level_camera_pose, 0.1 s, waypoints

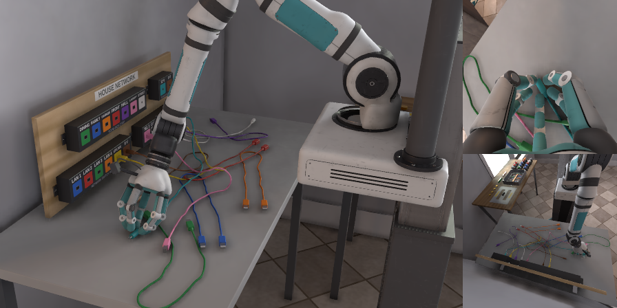R -209 684 1070, -27 82 -51, 39 58 72, 26, tips 0 -21 147, 21 -7 147, 13 17 146, -13 17 146, -21 -7 147. Base. Camera 707, 1 41 91, 100 -3 0
R448671517473582449539558572026t500500500i500500500m500500500r500500500l500500500 B500500500

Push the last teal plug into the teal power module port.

R448671518472582450540557572020t500503500i496501500m498498500r502497500l503501500
